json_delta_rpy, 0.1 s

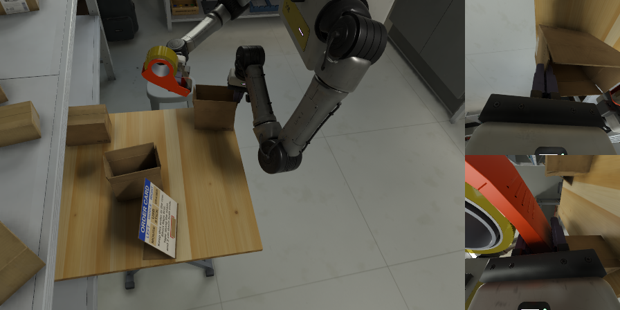R 439 -78 274, 17 98 -3, 20 -7 -98, 30. L 227 -24 242, 15 -3 -99, 97 -20 16, 1. Base. Camera 485 826 1079, -18 -57 -80, -98 21 7

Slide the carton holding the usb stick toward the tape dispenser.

{"right": {"position": {"x": 0.0, "y": 2.0, "z": -0.1}, "grip": 0.00}, "left": {"grip": 0.00}}
